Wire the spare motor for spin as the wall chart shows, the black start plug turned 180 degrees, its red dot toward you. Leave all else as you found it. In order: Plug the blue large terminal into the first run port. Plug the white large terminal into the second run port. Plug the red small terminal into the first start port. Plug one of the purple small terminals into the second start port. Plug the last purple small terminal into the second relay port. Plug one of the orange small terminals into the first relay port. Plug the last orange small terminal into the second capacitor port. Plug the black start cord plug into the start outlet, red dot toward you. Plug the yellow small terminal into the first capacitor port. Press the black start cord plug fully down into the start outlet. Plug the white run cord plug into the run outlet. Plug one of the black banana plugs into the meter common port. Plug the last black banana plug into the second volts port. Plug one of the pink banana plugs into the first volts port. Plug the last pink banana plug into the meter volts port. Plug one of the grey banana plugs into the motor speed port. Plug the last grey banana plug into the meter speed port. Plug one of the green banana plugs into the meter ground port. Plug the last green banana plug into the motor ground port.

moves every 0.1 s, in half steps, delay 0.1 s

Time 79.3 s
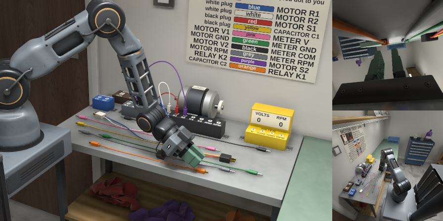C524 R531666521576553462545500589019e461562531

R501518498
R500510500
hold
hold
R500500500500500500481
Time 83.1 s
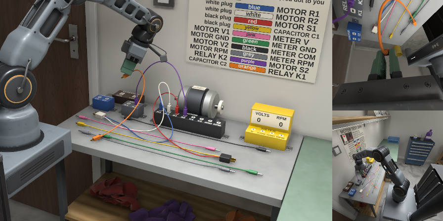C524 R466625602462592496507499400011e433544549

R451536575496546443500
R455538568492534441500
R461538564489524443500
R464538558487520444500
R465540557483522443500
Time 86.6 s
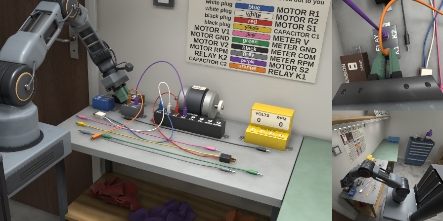C524 R467660624551583477459501409011e420562576

R501496498
R501496498
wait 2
R501496498500500500510
R501496498500500500508
hold
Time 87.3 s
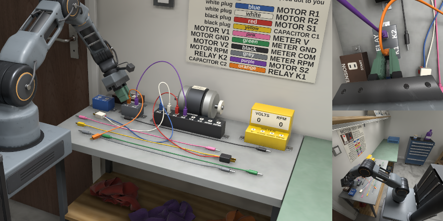C524 R467660624548585479459500409011e420561575

hold
hold
hold
R490488505
R474462511
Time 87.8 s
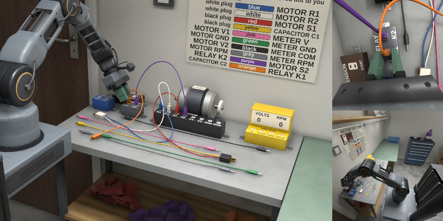C524 R467659623548585478459500409019e420561575

R461432514503500505505
R455408510506500514500
R460410493511496528500
R472434467516486544500
R488466449520478554500
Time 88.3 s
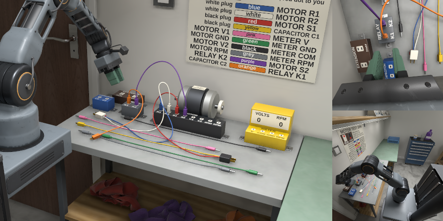C524 R458642625539590483460500408024e415549567

R498494443518474553500
R502510442513474549500
R505508441511474549500
R506502435508472550500
R508496429507468556500
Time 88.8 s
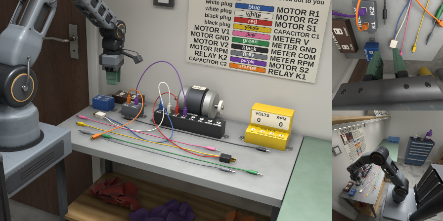C524 R456639610495600500481500402024e421540552

R507498425503464563500
R509502426498462564500
R511520424494464565500
R511544424490464564500
R508568429487466559500
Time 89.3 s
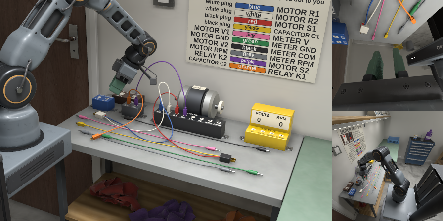C524 R459640589438578490516500401024e442551551

R497586437486470550500
R487584452489480532500
R477568471494490515500
R479542486
R489518495
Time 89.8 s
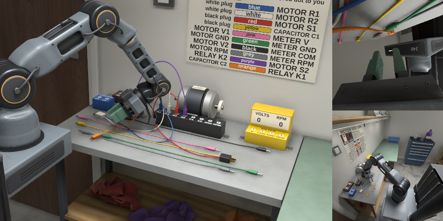C524 R456660576420553471534500406024e452569557

R498504499500500500500
hold
hold
R475506485500478500495
R451514467499458502500
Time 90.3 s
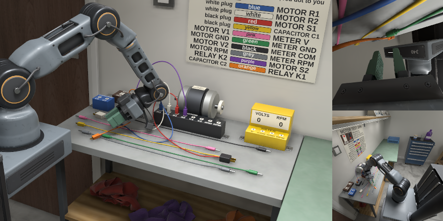C524 R455661576420553471534500406024e453569557

R445520466498458501500
R458526473498466501500
R475530485500480500500
R489528495500494500481
R499516498
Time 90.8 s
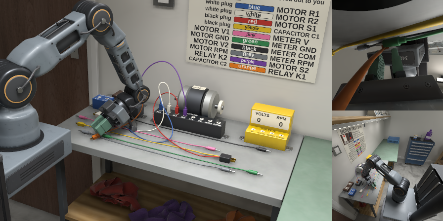C524 R444667569433552447561500421019e446569564

hold
hold
hold
hold
hold
